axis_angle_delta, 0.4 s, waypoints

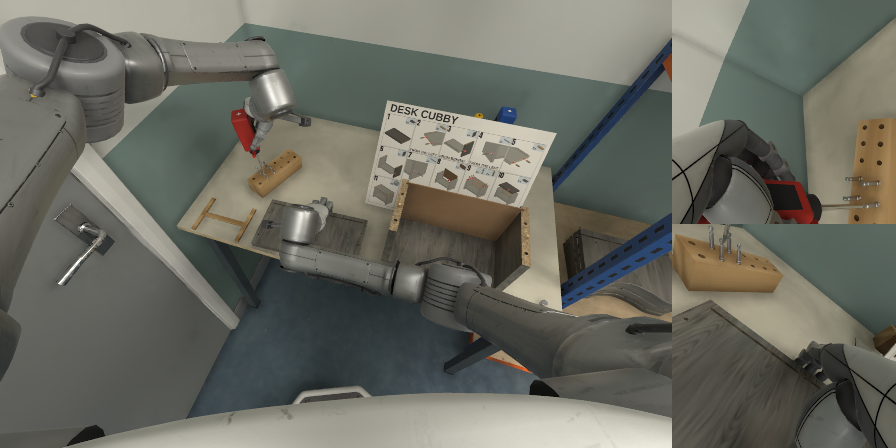R 610 18 806, -2 1 -100, 94 -35 -3, 104, tips 6 -38 116, 25 137 117, 7 136 118, -12 136 115. L 793 154 1007, -3 43 -90, -99 -12 -2, 35, tips 14 -24 134, 25 -74 135, 7 -76 136, -11 -76 131. Base. Head -5 56. Camera 128 -6 1568, 55 -5 -83, -9 -100 0

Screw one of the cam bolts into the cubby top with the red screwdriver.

right position: 0.0 -0.1 -0.3; rotation: -0.27 -0.95 -0.13 0.5; thumb: -0.2 0.4 0.3; index: 0.0 -0.1 0.1; middle: 0.0 0.0 0.0; ring: 0.0 -0.1 0.1
left position: 0.0 0.1 0.7; rotation: -0.97 -0.08 0.22 0.1; gripper: 2.0; thumb: 0.5 -5.9 -3.3; index: -0.4 3.4 -1.6; middle: -0.1 2.0 -0.7; ring: 0.0 1.0 -0.3
base: 0.0 0.0 0.0
